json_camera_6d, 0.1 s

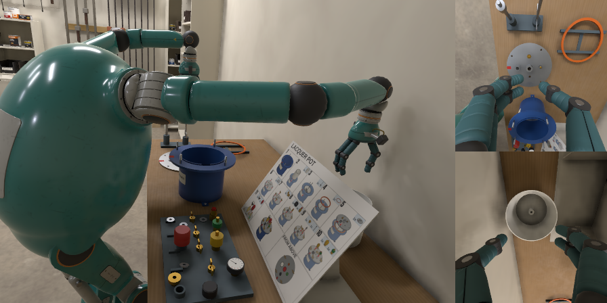R 381 50 860, -9 93 37, -96 1 -27, 79, tips 0 -48 145, 12 47 147, -12 47 147. L -177 -254 1291, -9 92 37, 97 0 25, 24, tips 0 21 146, 12 -20 147, -12 -19 147. Base. Camera 561, 9 -93 -37
{"right": {"position": [0.381, 0.050, 0.860], "rotation": [0.254, 0.378, -0.890, -0.963, 0.009, -0.270], "gripper": 0.079, "thumb": [0.000, -0.048, 0.145], "index": [0.012, 0.047, 0.147], "middle": [-0.012, 0.047, 0.147]}, "left": {"position": [-0.177, -0.254, 1.291], "rotation": [-0.233, -0.381, 0.895, 0.968, -0.004, 0.250], "gripper": 0.024, "thumb": [0.000, 0.021, 0.146], "index": [0.012, -0.020, 0.147], "middle": [-0.012, -0.019, 0.147]}, "base": [0.000, 0.000, 0.000]}

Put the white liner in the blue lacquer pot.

{"right": {"position": [0.381, 0.091, 0.870], "rotation": [0.254, 0.378, -0.890, -0.963, 0.013, -0.270], "gripper": 0.079, "thumb": [0.000, -0.048, 0.145], "index": [0.012, 0.048, 0.147], "middle": [-0.012, 0.048, 0.147]}, "left": {"position": [-0.177, -0.254, 1.291], "rotation": [-0.233, -0.381, 0.895, 0.968, -0.004, 0.250], "gripper": 0.024, "thumb": [0.000, 0.022, 0.146], "index": [0.012, -0.020, 0.147], "middle": [-0.012, -0.020, 0.147]}, "base": [0.000, 0.000, 0.000]}
